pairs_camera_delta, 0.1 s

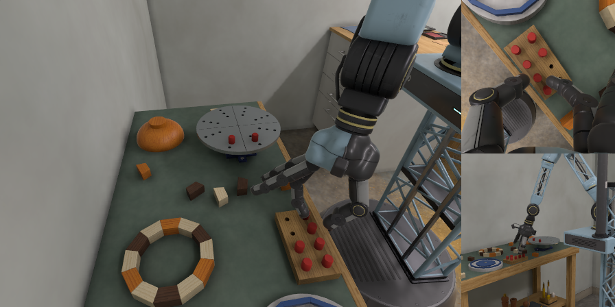R 169 116 507, -19 89 40, -86 -35 37, 27, tips 0 -26 176, 30 122 159, 0 24 178, -30 124 157. Base. Camera 490, -1 -78 -63

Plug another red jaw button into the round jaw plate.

position x=-1 y=+0 z=+1 rotation rx=+0.1 ry=+0.0 rz=+0.0 grip=-1 thumb thumb_x=+0 thumb_y=+0 thumb_z=+0 index index_x=+0 index_y=+3 index_z=-3 middle middle_x=+0 middle_y=+0 middle_z=+0 ring ring_x=+0 ring_y=+0 ring_z=+0 | base forward=+0 left=+0 turn_left=+0.0
